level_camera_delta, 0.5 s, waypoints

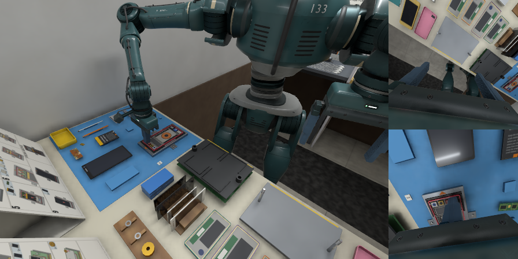R -171 504 562, -1 100 0, -72 0 69, 0. L 298 260 284, 0 100 0, -92 0 40, 110. Base. Camera 532, 2 62 78, 100 -3 0

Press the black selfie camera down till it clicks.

R498490501500496499500 L498500499500500500500 B500500500
